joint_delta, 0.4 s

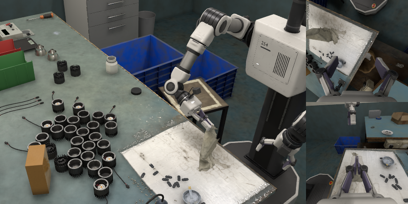R joints 119 -15 84 89 -75 36, 591 68 203, -9 93 -35, 100 9 0, 2. L joints 143 26 101 -1 -45 6, 538 326 210, 0 -34 -94, -34 88 -32, 96. Torso joints 619. Camera 1404 721 1060, -50 -63 -59, -80 60 4

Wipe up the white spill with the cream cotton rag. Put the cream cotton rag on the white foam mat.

R470553515423561463499
